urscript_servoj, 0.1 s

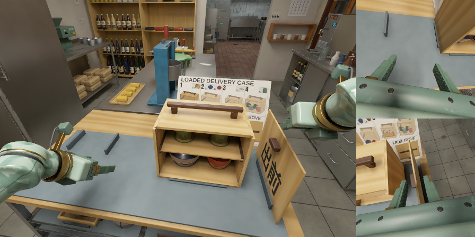R joints 86 50 -62 119 -164 110 24, 566 -233 1110, 69 -3 -72, -1 -100 2, 36. L joints 15 55 -7 133 68 -87 -127, 483 301 974, 69 -16 -70, -23 -97 0, 82. Torso joints 314. Base. Head 9 33. Camera 164 13 1370, 83 12 -55, 15 -99 0
servoj([1.5049, 0.8763, -1.0896, 2.0686, -2.8610, 1.9230, 0.4181]) # right
rq_move(172) # right
servoj([0.2595, 0.9625, -0.1252, 2.3249, 1.1923, -1.5185, -2.2139]) # left
rq_move(66) # left
set_torso([0.314])
set_base([0.000, 0.000, 0.0000])
set_head([0.1497, 0.5790])

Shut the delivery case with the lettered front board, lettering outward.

servoj([1.5045, 0.8806, -1.0877, 2.0741, -2.8597, 1.9236, 0.4192]) # right
servoj([0.2582, 0.9640, -0.1244, 2.3307, 1.1919, -1.5213, -2.2090]) # left
set_base([0.012, 0.007, 0.0001])
set_head([0.1490, 0.5810])
